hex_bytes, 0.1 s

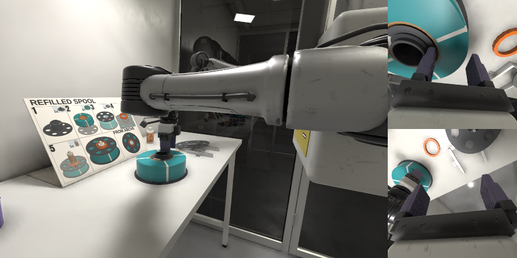R 6 21 909, -8 100 0, 73 6 68, 94. L -96 225 722, 1 100 0, 20 0 98, 57. Base. Camera 304, 1 19 98, 100 -4 0

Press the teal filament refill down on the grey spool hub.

82D8658B584C84573F00080677B78A8018347C8650800800800
